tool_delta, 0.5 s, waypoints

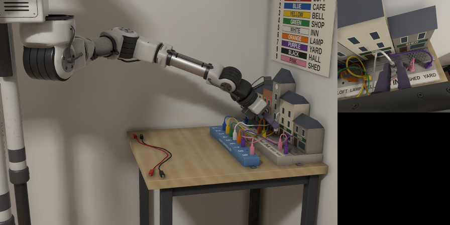R 350 412 1415, 70 70 14, 21 -1 -98, 13. Base. Camera 517, 0 25 97, 100 0 0

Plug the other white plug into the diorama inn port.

R478500521500501500487
